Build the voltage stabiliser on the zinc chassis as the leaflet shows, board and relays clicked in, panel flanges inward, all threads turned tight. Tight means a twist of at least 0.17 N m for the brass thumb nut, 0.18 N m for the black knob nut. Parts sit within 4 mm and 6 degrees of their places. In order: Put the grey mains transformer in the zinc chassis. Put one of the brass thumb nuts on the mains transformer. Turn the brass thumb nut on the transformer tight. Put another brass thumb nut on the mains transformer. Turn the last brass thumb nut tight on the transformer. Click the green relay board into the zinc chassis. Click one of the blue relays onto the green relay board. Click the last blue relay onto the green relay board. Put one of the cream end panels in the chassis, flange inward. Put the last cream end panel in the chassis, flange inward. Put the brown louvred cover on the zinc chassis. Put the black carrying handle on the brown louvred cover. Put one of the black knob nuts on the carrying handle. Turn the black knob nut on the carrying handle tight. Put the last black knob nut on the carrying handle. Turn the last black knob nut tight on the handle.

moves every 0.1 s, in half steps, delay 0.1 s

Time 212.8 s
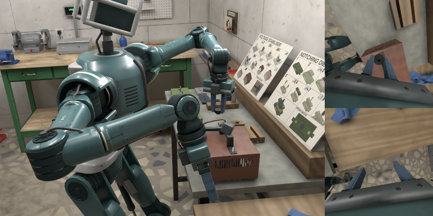C523 R524621405528594481502479402080e440582386 L549625528500600500588500452026e539564604

L501528476
L502522492
L500514500
L499508502
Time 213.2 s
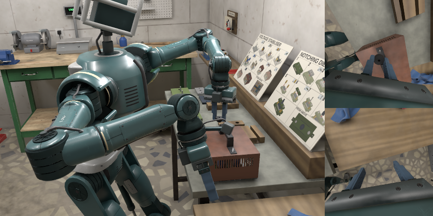C523 R524621405528594481502479402080e440582386 L550630523500600499588500453026e542566597

L500502500
hold
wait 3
L501502503
L503504504
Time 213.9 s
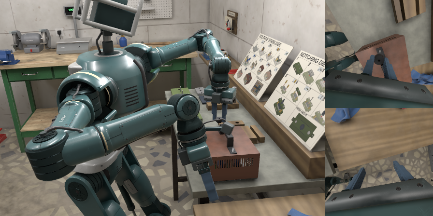C523 R524621405528594481502479402080e440582386 L550631523500600499588500453026e543566597

L503506504
L504508505
L504508506502498501500
L504508506
